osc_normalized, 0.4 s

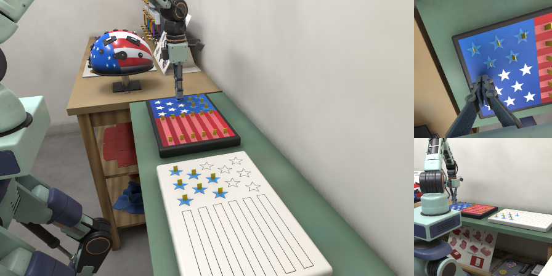R 501 309 58, 0 0 -100, 1 -100 0, 0. Base. Camera 331 -677 442, 23 84 -50, 96 -27 -1

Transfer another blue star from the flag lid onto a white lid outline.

[-0.006, -0.146, 0.227, 0.000, 0.000, 0.000, 1.00, 0.000, 0.000, 0.000]
